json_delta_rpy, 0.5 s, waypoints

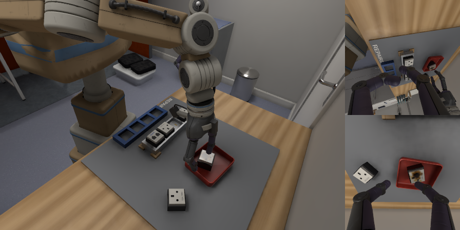R 564 -253 81, 20 -6 -98, 30 95 0, 54, tips 0 -35 146, 0 35 147. L 423 26 139, 9 -48 -87, 94 -26 24, 0, tips 0 0 146, 0 -12 108. Base. Camera 585 -581 497, -25 71 -66, 93 37 6

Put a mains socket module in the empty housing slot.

{"right": {"position": {"x": -20.6, "y": -73.0, "z": -4.6}, "rotation": {"roll": -0.1, "pitch": 0.2, "yaw": -34.5}, "index": {"index_x": 0.0, "index_y": 0.4, "index_z": 0.2}}, "left": {"position": {"x": -0.1, "y": 0.0, "z": 0.1}, "rotation": {"roll": 0.0, "pitch": -0.1, "yaw": 0.0}, "thumb": {"thumb_x": 0.0, "thumb_y": -0.2, "thumb_z": -0.1}, "index": {"index_x": 0.0, "index_y": -0.1, "index_z": 0.3}}, "base": {"forward": 0.1, "left": 0.0, "turn_left": 0.0}}
